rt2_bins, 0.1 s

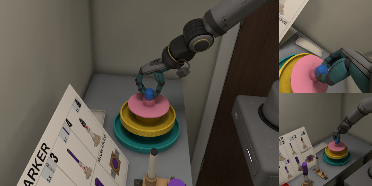R 440 -38 148, -1 0 -100, 96 -28 -1, 23, tips 12 21 104, 17 56 104, 3 56 104. Base. Camera 442 597 593, 3 -81 -58, -100 -8 5

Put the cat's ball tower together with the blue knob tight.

0 128 128 128 128 128 108 230 128 128 128 128 128 128 128 128 128 128 128 128
